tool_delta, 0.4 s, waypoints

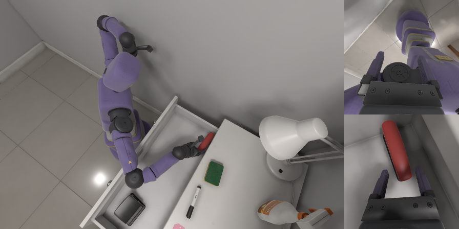R 164 903 197, 67 68 30, 58 -23 -78, 54. L -192 718 600, 0 100 0, 21 0 -98, 68. Camera 1640, 1 92 40, 100 -2 0

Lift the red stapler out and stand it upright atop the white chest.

R496497545524501499500 L500500500
